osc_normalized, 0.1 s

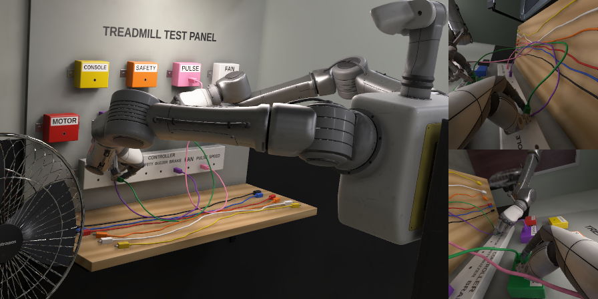R 814 21 244, 68 23 -70, -12 97 20, 0, tips 17 41 133, 18 63 134, 7 49 67, -11 46 60. L 810 191 104, 71 -6 -70, 9 100 0, 0, tips 17 -40 132, 18 -62 136, 7 -49 67, -11 -46 60. Base. Camera -645 1217 588, 70 -69 -21, -68 -72 10

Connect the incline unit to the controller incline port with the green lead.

[0.005, 0.001, 0.007, 0.000, 0.000, 0.000, 1.00, -0.006, -0.001, -0.006, 0.000, 0.000, 0.000, 0.000, 0.000, 0.000, 0.000, 0.000, 0.000, 0.002, 0.001, 0.007, 0.000, 0.000, 0.000, 0.99, 0.000, 0.000, 0.000, 0.000, 0.000, 0.000, 0.000, 0.000, 0.000, 0.000, 0.000, 0.000, 0.000, 0.000, 0.000]
